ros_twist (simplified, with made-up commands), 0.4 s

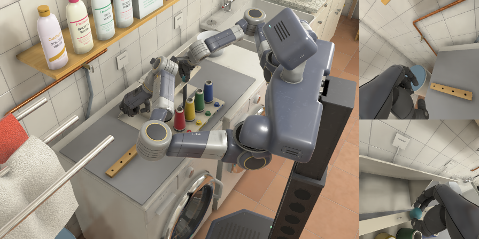R 488 -258 227, -1 1 -100, 69 -73 -1, 21, tips 14 28 124, 24 64 125, 6 64 125, -10 42 56, -22 42 51. L 537 110 300, 0 0 -100, -85 -53 0, 18, tips 17 -24 107, 17 -70 108, 6 -43 74, -10 -40 66, -21 -39 60. Base. Camera 7 955 1229, 28 -66 -70, -92 -39 0

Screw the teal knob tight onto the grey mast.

right_twist: {linear: {x: 0.002, y: 0.000, z: -0.001}, angular: {x: -0.01, y: -0.01, z: -1.02}}
right_gripper: {position: 0.006}
right_thumb: {thumb_x: 0.000, thumb_y: 0.000, thumb_z: 0.000}
right_index: {index_x: 0.000, index_y: 0.000, index_z: 0.000}
right_middle: {middle_x: 0.000, middle_y: 0.000, middle_z: 0.000}
right_ring: {ring_x: 0.000, ring_y: 0.000, ring_z: 0.000}
right_little: {little_x: 0.000, little_y: 0.000, little_z: 0.000}
left_twist: {linear: {x: 0.001, y: 0.002, z: 0.000}, angular: {x: 0.00, y: 0.00, z: 0.00}}
left_gripper: {position: 0.018}
left_thumb: {thumb_x: 0.000, thumb_y: 0.000, thumb_z: 0.000}
left_index: {index_x: 0.000, index_y: 0.000, index_z: 0.000}
left_middle: {middle_x: 0.000, middle_y: 0.000, middle_z: 0.000}
left_ring: {ring_x: 0.000, ring_y: 0.000, ring_z: 0.000}
left_little: {little_x: 0.000, little_y: 0.000, little_z: 0.000}
cmd_vel: {linear: {x: 0.000, y: 0.000}, angular: {z: 0.000}}
